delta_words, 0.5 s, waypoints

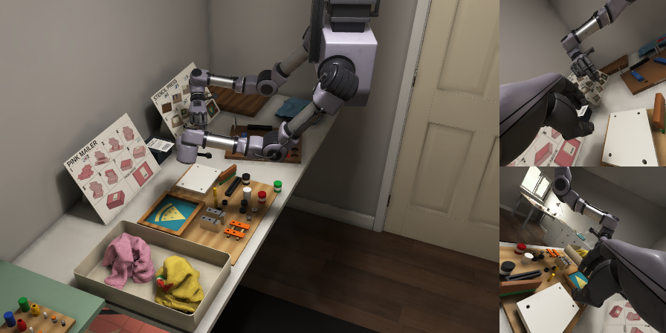R -189 1229 1950, 5 88 -46, 10 -47 -88, 34, tips 16 23 124, 23 71 125, 5 71 125, -11 40 66, -27 38 59. L -226 1228 1784, -6 88 47, 11 47 -87, 34, tips 15 -22 125, 23 -71 125, 5 -71 125, -11 -40 66, -27 -38 60. Base. Camera 1450, 1 59 81, 100 -1 0

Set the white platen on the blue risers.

R down 125 close 1t500500500i500500500m500499500r500500500l500500500 L down 125t500500500i500500500m500500500r500500499l500500499 B500500500
